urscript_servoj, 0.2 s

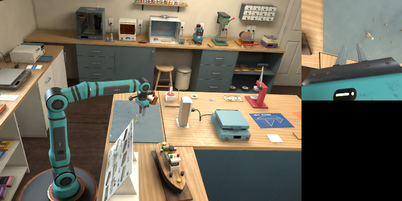R joints -24 -2 97 0 85 -7, 585 232 153, 0 0 -100, -52 85 -1, 29. Base. Camera 537 -1240 1127, 6 86 -51, 100 -4 6
servoj([-0.4200, -0.0418, 1.6903, -0.0065, 1.4886, -0.1249])
rq_move(187)
set_base([0.000, 0.000, 0.0000])

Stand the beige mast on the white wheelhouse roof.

servoj([-0.5282, -0.0329, 1.7222, 0.0015, 1.4463, -0.0167])
set_base([0.000, 0.000, 0.0002])
